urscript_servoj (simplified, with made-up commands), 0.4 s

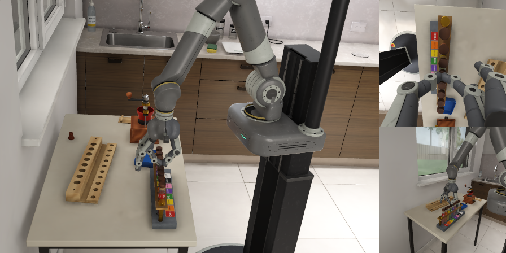R joints 6 20 11 132 -16 33 16, 444 28 187, 0 0 -100, 97 -23 0, 0, tips 0 -13 175, 30 82 181, 0 5 176, -30 81 181. Torso joints 872. Base. Camera 887 1380 1059, -33 -83 -45, -94 33 9
servoj([0.1044, 0.3406, 0.1893, 2.3111, -0.2747, 0.5830, 0.2707])
rq_move(255)
set_thumb([0.000, -0.013, 0.175])
set_index([0.030, 0.082, 0.181])
set_middle([0.000, 0.005, 0.176])
set_ring([-0.030, 0.081, 0.181])
set_torso([0.872])
set_base([0.000, 0.000, 0.0000])

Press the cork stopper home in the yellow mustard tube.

servoj([0.0608, 0.3533, 0.1895, 2.2944, -0.2810, 0.5883, 0.3163])
set_index([0.030, 0.105, 0.171])
set_middle([0.000, 0.007, 0.176])
set_ring([-0.030, 0.105, 0.171])
set_base([0.000, 0.000, 0.0001])
